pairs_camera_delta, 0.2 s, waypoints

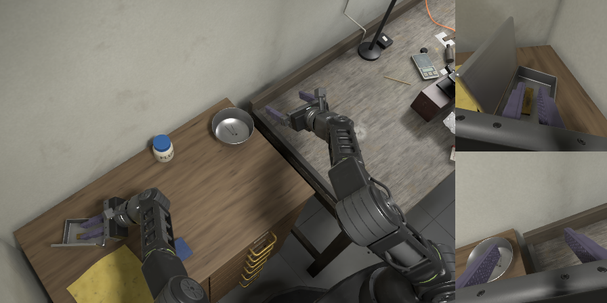R 178 -149 1295, -41 -38 83, 88 -41 25, 110. L -411 231 1232, -83 36 42, -15 -88 45, 23. Camera 1261, 3 -46 -89

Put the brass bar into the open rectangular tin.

R: position x=+0 y=+0 z=+0 | L: position x=+59 y=-32 z=-42 rotation rx=-0.5 ry=+0.4 rz=+0.3
